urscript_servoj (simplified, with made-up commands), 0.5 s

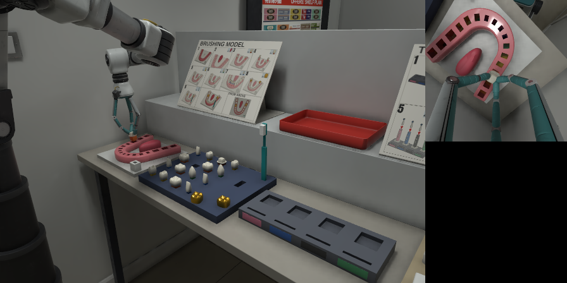R joints 66 12 -80 61 -116 87 151, 577 12 61, -1 -8 -100, 21 97 -8, 10, tips 0 -21 200, 6 4 198, -5 3 197. Torso joints 499. Base. Camera -445 -721 466, 88 32 -36, 33 -94 -3
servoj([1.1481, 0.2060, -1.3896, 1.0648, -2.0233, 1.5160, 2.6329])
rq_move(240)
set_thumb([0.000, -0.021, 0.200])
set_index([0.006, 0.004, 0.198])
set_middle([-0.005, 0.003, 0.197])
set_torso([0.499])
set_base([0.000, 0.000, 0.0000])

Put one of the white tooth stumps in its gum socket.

servoj([1.1398, 0.1971, -1.3928, 1.0449, -2.0292, 1.5018, 2.6249])
rq_move(255)
set_thumb([0.000, -0.015, 0.198])
set_index([0.002, 0.000, 0.196])
set_middle([-0.001, -0.002, 0.195])
set_base([0.000, 0.000, -0.0001])
